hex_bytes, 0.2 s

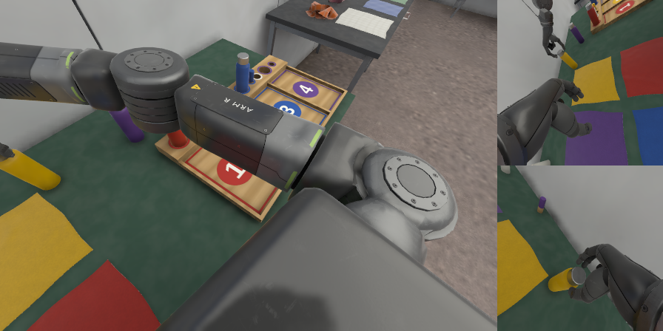R -531 358 243, 0 100 0, -98 0 17, 52, tips 15 13 124, 24 80 125, 6 80 126, -10 40 66, -21 39 59. L -565 312 -168, 0 100 0, -18 0 -98, 56, tips 14 -11 124, 24 -82 125, 7 -83 125, -10 -41 66, -22 -39 59. Base. Head -43 54. Camera 1315, 5 85 53, 100 -6 0

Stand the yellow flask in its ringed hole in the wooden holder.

8018058308008008007C78007EC800800800800800800800800800800800800800800800800800800800693800800800800800800800800800800800800800800800800800800800800
